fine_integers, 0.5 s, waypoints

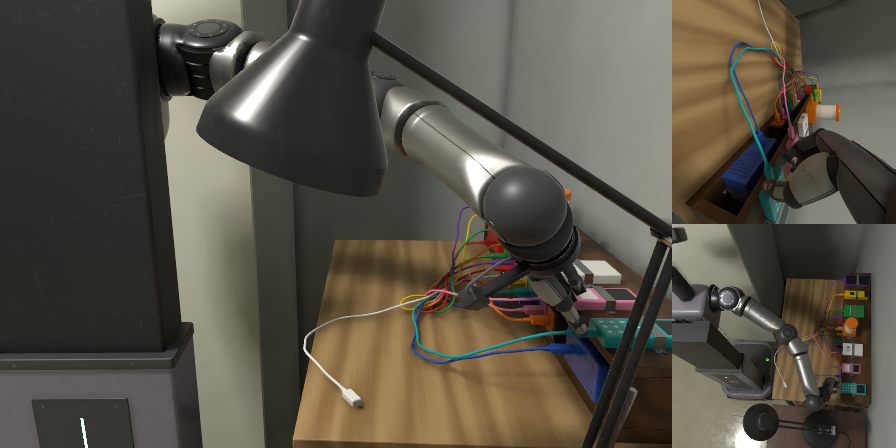R -243 -609 117, -5 -56 -83, 100 -9 0, 11, tips 13 23 104, 13 56 106, 5 36 62, -9 34 55. Base. Camera -808 -349 392, 96 1 -28, 0 -100 -1
-24301,-60876,11675,19777,18065,-6071,1060,1261,2288,10441,1313,5610,10580,535,3606,6196,-859,3400,5521,0,0,0

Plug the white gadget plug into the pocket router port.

-22846,-49155,13825,25289,15616,-5824,1036,1230,2207,10408,1275,5604,10586,558,3608,6160,-861,3402,5462,0,3,0
